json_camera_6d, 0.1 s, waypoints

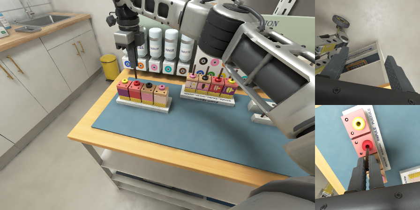R -89 -158 501, 0 71 71, 38 -65 65, 7. L -448 187 83, 0 71 71, -63 -55 55, 64. Base. Head -20 45. Camera 445, 0 -71 -71
{"right": {"position": [-0.089, -0.158, 0.501], "rotation": [-0.925, -0.267, 0.270, 0.379, -0.654, 0.654], "gripper": 0.007}, "left": {"position": [-0.448, 0.187, 0.083], "rotation": [-0.777, 0.447, -0.443, -0.629, -0.548, 0.551], "gripper": 0.064}, "base": [0.000, 0.000, 0.000], "head": [-0.349, 0.784]}

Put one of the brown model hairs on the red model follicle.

{"right": {"position": [-0.089, -0.152, 0.507], "rotation": [-0.925, -0.266, 0.270, 0.379, -0.654, 0.654], "gripper": 0.000}, "left": {"position": [-0.449, 0.188, 0.082], "rotation": [-0.781, 0.441, -0.441, -0.624, -0.552, 0.553], "gripper": 0.064}, "base": [0.000, 0.000, 0.001], "head": [-0.347, 0.784]}
